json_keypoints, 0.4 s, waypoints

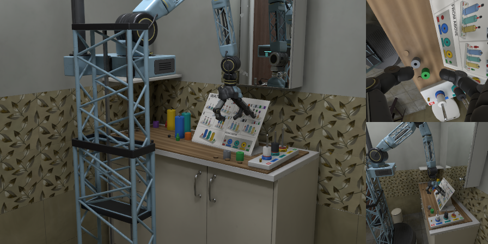R 562 -170 1054, 5 4 -100, 86 -51 3, 46, tips 0 -36 158, 30 125 157, 0 34 160, -30 125 157. Base. Camera -1349 -1188 1493, 81 55 -20, 56 -83 0
{"arm": {"points": [555.2, -174.5, 1173.5, 533.2, -152.6, 1052.9, 590.3, -186.8, 1054.6], "thumb": [0.0, -36.1, 157.8], "index": [30.3, 124.7, 156.9], "middle": [0.0, 33.7, 160.0], "ring": [-30.3, 124.6, 157.1]}, "base": [0.0, 0.0, 0.000]}

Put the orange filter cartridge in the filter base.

{"arm": {"points": [579.1, -28.4, 1164.7, 552.1, -14.1, 1044.0, 616.2, -30.6, 1045.9], "thumb": [0.0, -35.6, 158.6], "index": [30.3, 125.3, 157.0], "middle": [0.0, 34.2, 160.0], "ring": [-30.3, 124.9, 157.2]}}
